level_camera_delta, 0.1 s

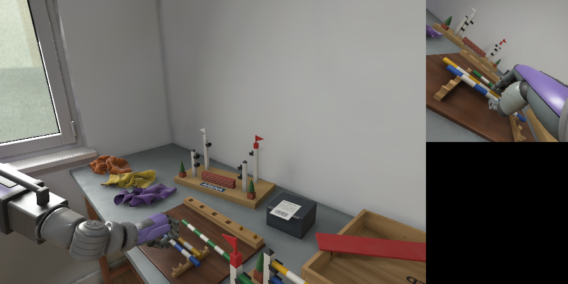R -143 468 588, 37 87 34, 64 -50 58, 18, tips 15 31 122, 24 64 123, 6 64 123, -8 31 78, -18 32 70. Base. Camera 512, -1 30 95, 100 4 0

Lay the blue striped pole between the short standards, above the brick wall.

R504509503500500500492t500505500i500494499m500495500r500500500l500501501 B500500500
